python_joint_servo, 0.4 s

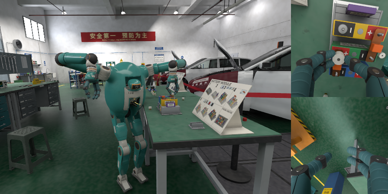R joints 72 112 -54 122 94 -77 -87, 395 -449 205, 28 -16 -95, -46 84 -28, 31, tips 0 -25 146, 12 24 147, -12 24 147. L joints 93 77 -70 122 -80 87 -50, 390 222 148, 0 0 -100, -43 -90 1, 17, tips 0 18 145, 12 -17 146, -12 -17 146. Torso joints 471. Base. Camera 1357 -710 378, -81 55 -19, 56 82 -3
right.servo_j([1.254, 1.962, -0.938, 2.127, 1.636, -1.346, -1.512])
right.gripper.move(0.031)
right.move_thumb(0.000, -0.025, 0.146)
right.move_index(0.012, 0.024, 0.147)
right.move_middle(-0.012, 0.024, 0.147)
left.servo_j([1.618, 1.335, -1.227, 2.122, -1.389, 1.527, -0.868])
left.gripper.move(0.017)
left.move_thumb(0.000, 0.018, 0.145)
left.move_index(0.012, -0.017, 0.146)
left.move_middle(-0.012, -0.017, 0.146)
torso.move(0.471)
base.move(0.000, 0.000, 0.000)

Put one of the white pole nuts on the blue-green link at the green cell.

right.servo_j([1.256, 1.963, -0.937, 2.127, 1.636, -1.346, -1.512])
left.servo_j([1.594, 1.340, -1.195, 2.126, -1.394, 1.537, -1.822])
left.gripper.move(0.002)
left.move_thumb(0.000, 0.009, 0.142)
left.move_index(0.012, -0.009, 0.144)
left.move_middle(-0.012, -0.010, 0.144)
